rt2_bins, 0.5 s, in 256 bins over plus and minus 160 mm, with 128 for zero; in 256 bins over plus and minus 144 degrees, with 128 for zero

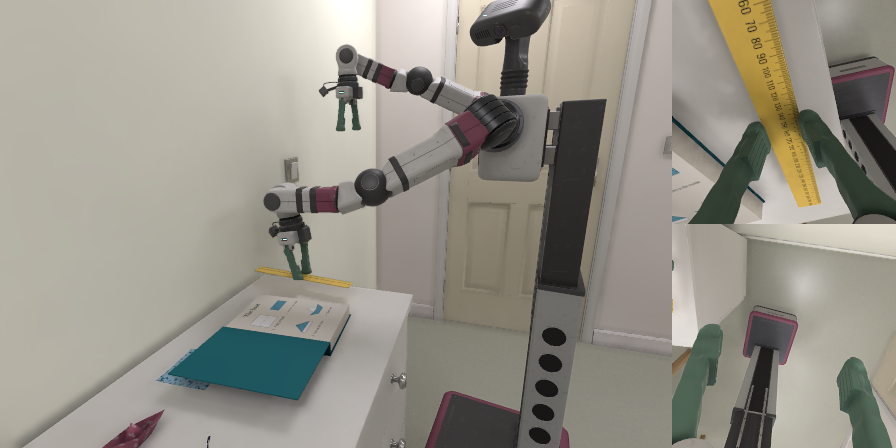R 527 17 423, 0 0 -100, 0 -100 0, 100. L 505 360 50, -17 -1 -99, 4 -100 1, 27. Camera -24 1099 428, 47 -84 -26, -87 -48 -3

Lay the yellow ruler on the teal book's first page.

0 128 129 128 128 128 128 0 98 187 152 128 128 132 200
